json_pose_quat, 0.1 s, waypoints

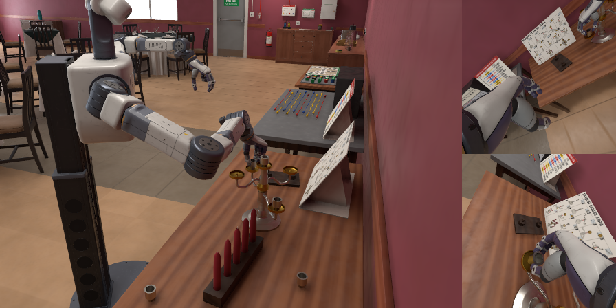R 571 -58 178, -1 0 -100, 85 53 -1, 22, tips 15 28 124, 24 66 125, 6 65 124, -10 41 57, -22 41 52. L 430 400 373, 0 0 -100, -91 42 0, 55, tips 15 -12 125, 24 -82 125, 6 -82 126, -10 -40 66, -21 -39 59. Base. Camera 222 -1291 769, 19 90 -40, 98 -20 2
{"right": {"position": [0.571, -0.058, 0.178], "rotation": [0.002, -0.483, -0.875, 0.003], "gripper": 0.022, "thumb": [0.015, 0.028, 0.124], "index": [0.024, 0.066, 0.125], "middle": [0.006, 0.065, 0.124], "ring": [-0.010, 0.041, 0.057], "little": [-0.022, 0.041, 0.052]}, "left": {"position": [0.430, 0.400, 0.373], "rotation": [0.000, -0.536, 0.844, 0.000], "gripper": 0.055, "thumb": [0.015, -0.012, 0.125], "index": [0.024, -0.082, 0.125], "middle": [0.006, -0.082, 0.126], "ring": [-0.010, -0.040, 0.066], "little": [-0.021, -0.039, 0.059]}, "base": [0.000, 0.000, 0.000]}

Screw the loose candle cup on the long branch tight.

{"right": {"position": [0.571, -0.059, 0.178], "rotation": [0.003, -0.671, -0.741, 0.002], "gripper": 0.006, "thumb": [0.017, 0.046, 0.118], "index": [0.022, 0.055, 0.122], "middle": [0.005, 0.057, 0.121], "little": [-0.022, 0.042, 0.051]}, "left": {"position": [0.430, 0.399, 0.373], "rotation": [0.000, -0.533, 0.846, 0.000], "little": [-0.021, -0.039, 0.058]}}
